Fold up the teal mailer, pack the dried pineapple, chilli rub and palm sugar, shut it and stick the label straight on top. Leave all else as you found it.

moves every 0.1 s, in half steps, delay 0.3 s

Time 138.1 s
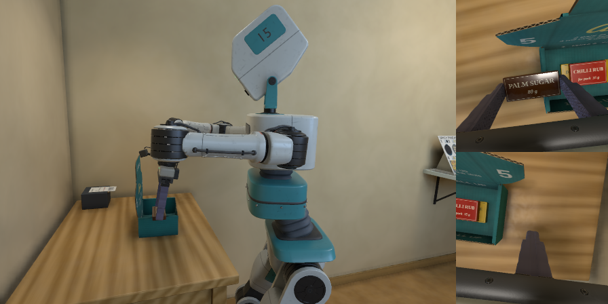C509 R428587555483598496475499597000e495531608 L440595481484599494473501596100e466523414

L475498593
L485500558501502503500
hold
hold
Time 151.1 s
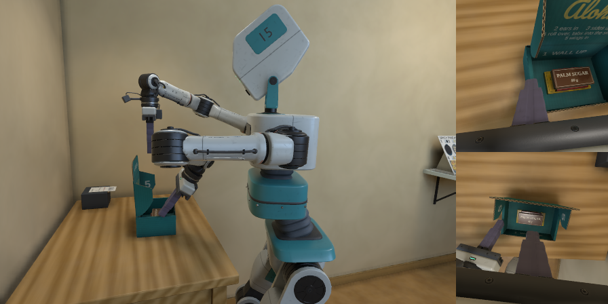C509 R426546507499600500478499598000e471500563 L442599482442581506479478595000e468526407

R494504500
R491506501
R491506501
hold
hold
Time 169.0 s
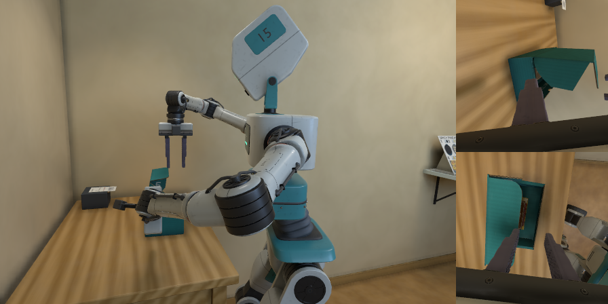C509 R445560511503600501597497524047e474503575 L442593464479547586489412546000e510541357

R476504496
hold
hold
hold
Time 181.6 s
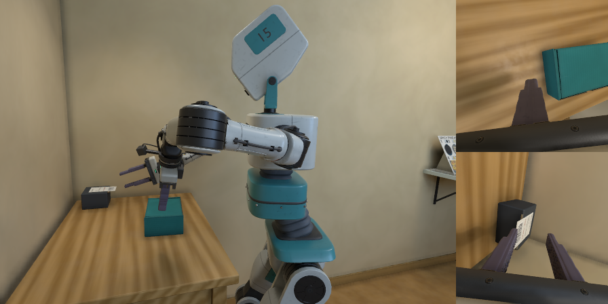C509 R376592564406532485469405492054e499542609 L449585460479593529478466592000e490512371

R500498500
hold
hold
hold
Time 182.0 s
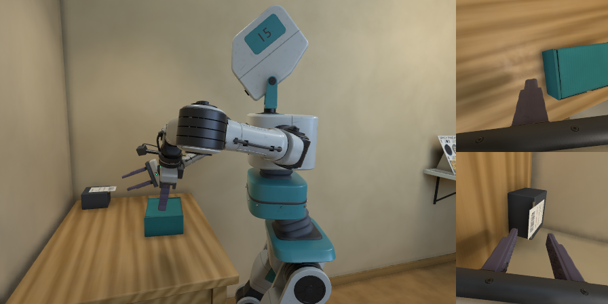C509 R376594567406534490466406496054e499543609 L449585460479593529478466592000e490512371

R475506493501500498486
R451512488
R446516485
R454514487
R464510489
R471506492
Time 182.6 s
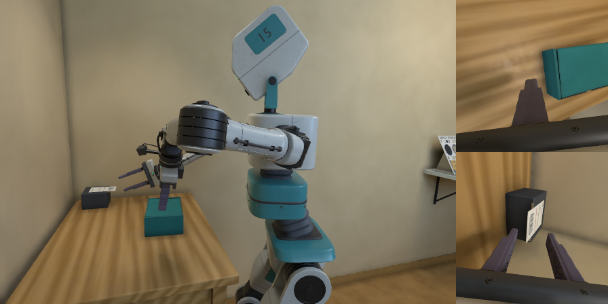C509 R369596566407535490466406496054e493545604 L449585460479593529478466592000e490512371

R483504494
hold
hold
hold
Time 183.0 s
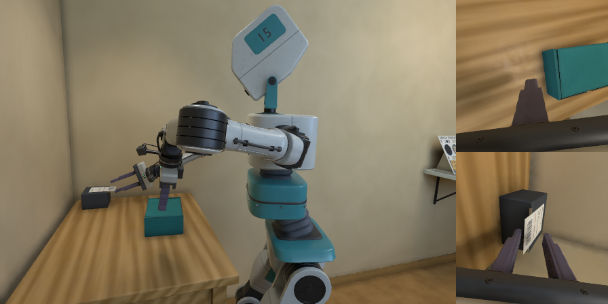C509 R362598563407535490466406496040e488547599 L449585460479593529478466592000e490512371

hold
R500500500500500500460
hold
hold
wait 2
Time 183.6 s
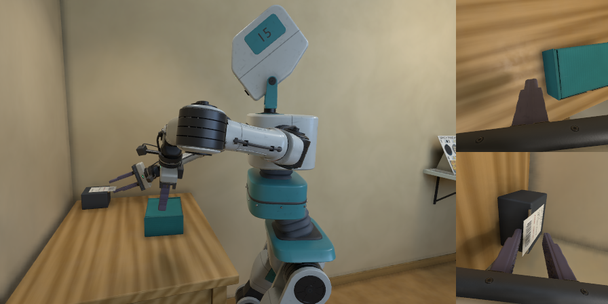C509 R361598563407535490466406496037e488547599 L449585461479593529478466592000e490512371

hold
R500498500
R500488500
R499474502
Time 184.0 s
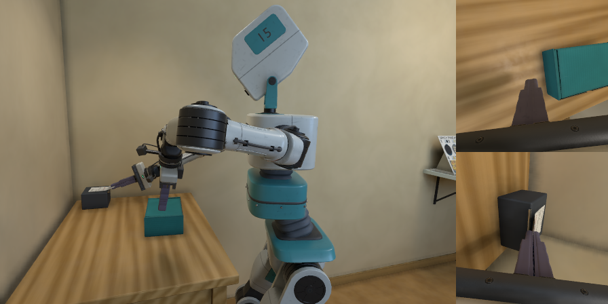C509 R361598563407535490466406496000e488547599 L449585460479593529478466592000e490512371

R499462502
R500454500
R503446499
R508440503
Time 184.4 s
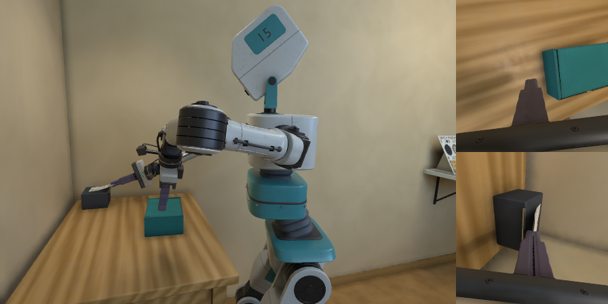C509 R361593564407535490466406496000e488543600 L449585460479593529478466592000e490512371

R515436505
R521436508
R515458505
R506486502
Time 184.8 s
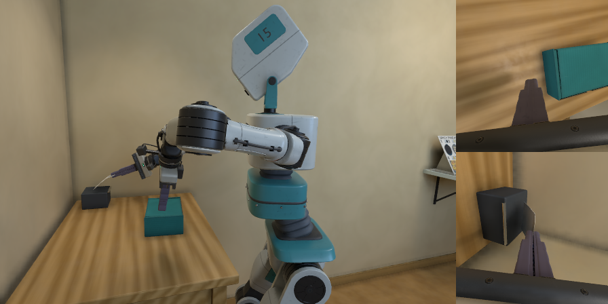C509 R363580564407535490466406496000e490534604 L449585460479593530478466592000e490512371

hold
hold
B499500500
B490500500
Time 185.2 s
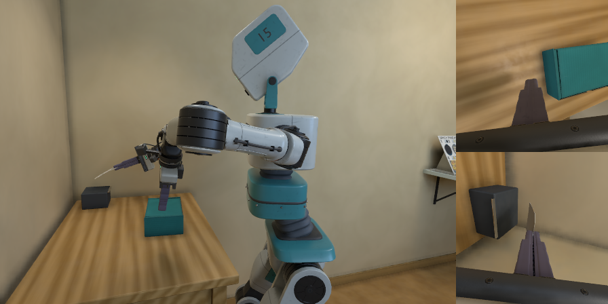C509 R365575565407535490465406496000e492530606 L449585460479593530478466592000e490512371

B475500500
B462500500
B458500500
B464500500
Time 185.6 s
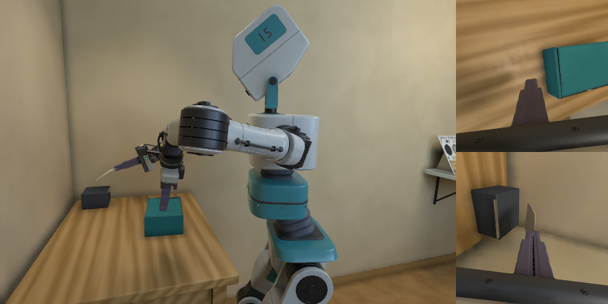C509 R369576565407535490465406496000e496530605 L453585460479593530478466592000e495512371

B478500500
hold
L496502501
hold
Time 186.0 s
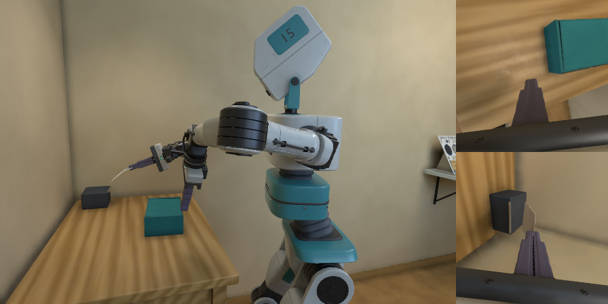C509 R385575565407534490466406496000e511530606 L469584461478593529478466592000e510512371

hold
hold
hold
hold
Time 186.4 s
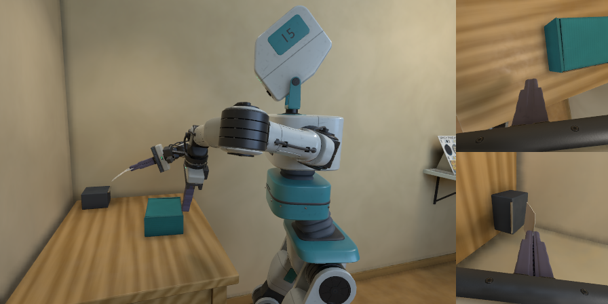C509 R385575565407535490466406496000e511530606 L468585461479593529478466592000e510512371

R539500476500502500500 L483500513501500498500
R579500452 L465500526501502496500
R595502443500502500500 L457502529502502494500
R593504443500504500500 L457502529
R593502443 L457502529501502496500
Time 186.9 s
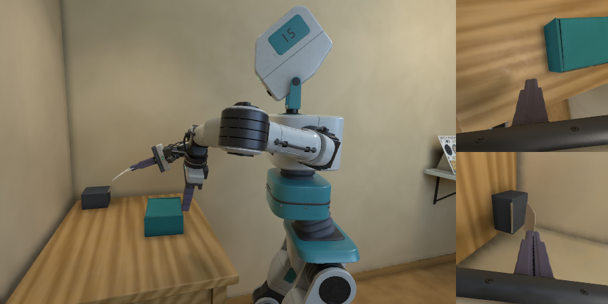C509 R390575561407535490465406496000e514531608 L466585462480593530478466591000e507512374

R593502443500502500500e511506506 L457502529501502496500
R592504440500504500500e498504499 L457500529501502496500
R590506435 L458502527501502496500
R584508428500502500500 L458502527501500496500
